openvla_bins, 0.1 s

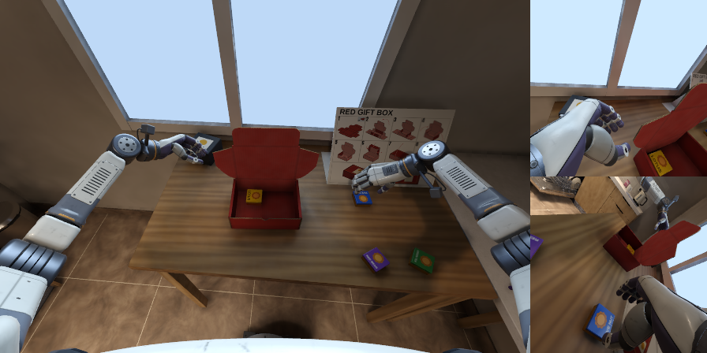R 364 51 771, -5 50 86, -100 -4 -4, 70, tips 15 4 124, 21 89 125, 4 89 125, -13 90 122, -27 87 110. L -216 -68 737, 76 46 45, -8 76 -64, 28, tips 15 -25 125, 21 -69 125, 4 -68 125, -12 -69 122, -28 -71 109. Base. Head 0 50. Camera 709, 0 -64 -77

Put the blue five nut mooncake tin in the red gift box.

128 136 137 128 128 128 193 128 126 128 128 130 128 128 130 128 128 130 128 128 130 127 128 128 128 128 128 128 75 128 128 128 128 128 128 128 128 128 128 128 128 128 128 128 128 128 128 128 128
